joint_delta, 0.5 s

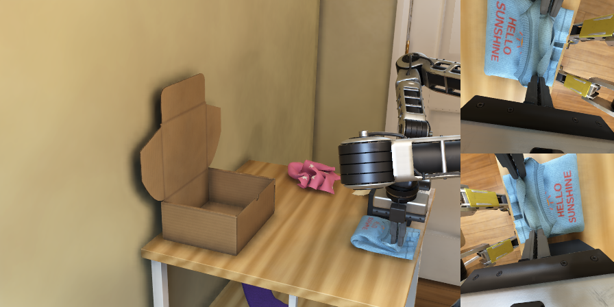R joints 94 36 -117 136 -111 54 16, 267 -51 42, 1 30 -95, 100 -3 0, 4. L joints 91 35 -113 135 73 -65 11, 263 71 39, -1 -17 -99, -100 3 0, 3. Torso joints 359. Base. Camera 181 1251 652, 36 -87 -34, -92 -38 0

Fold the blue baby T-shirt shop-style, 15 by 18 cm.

R497499501500511501500521 L498501502498518502492520 B500500500
